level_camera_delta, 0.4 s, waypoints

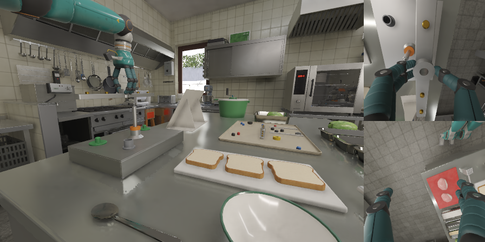R 519 -215 -219, 0 100 0, -71 0 71, 126, tips 0 -75 146, 12 74 147, -12 74 147. L -237 -19 619, -8 99 7, -89 -10 45, 33, tips 0 26 145, 12 -24 146, -12 -24 146. Base. Head 45 10. Camera 230, 0 17 98, 100 0 0

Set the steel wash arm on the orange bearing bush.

R500500500 L541510482497501499487t500485495i500513496m500514496
